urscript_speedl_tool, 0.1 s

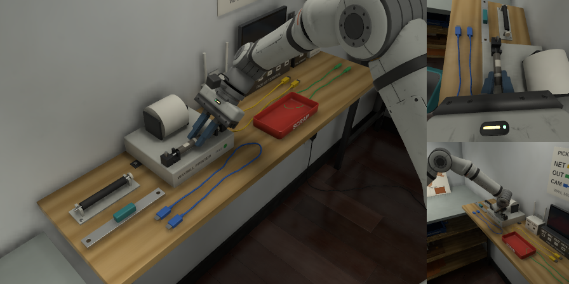R -50 575 711, -59 74 -32, -69 -26 67, 17. Camera 1529, -1 64 77, 100 1 0

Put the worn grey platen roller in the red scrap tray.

speedl(in_tool([0.047, 0.020, -0.058, 0.00, 0.00, 0.00]), a=5)
rq_move(255)
